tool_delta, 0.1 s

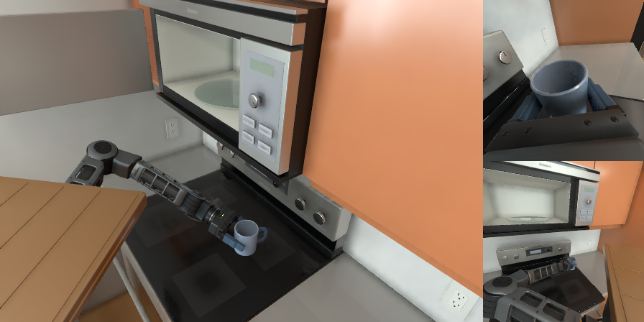R 35 778 756, 84 28 -46, -48 0 -88, 79. Camera 944, 1 53 85, 100 -2 0

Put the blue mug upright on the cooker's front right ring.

R488519488481500507491
